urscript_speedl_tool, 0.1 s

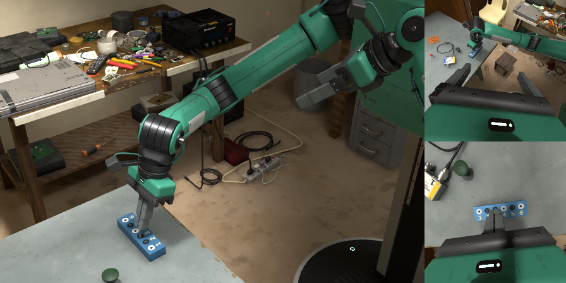R -155 740 820, -24 95 -20, -64 0 77, 2. L 185 429 833, -70 63 33, 46 5 88, 110. Camera 796, 0 55 84, 100 1 0

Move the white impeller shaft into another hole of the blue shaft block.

speedl(in_tool([0.017, 0.014, -0.052, 0.00, 0.00, 0.00]), a=5) # right
rq_move(255) # right
speedl(in_tool([0.000, 0.000, 0.000, 0.00, 0.00, 0.00]), a=5) # left
rq_move(0) # left
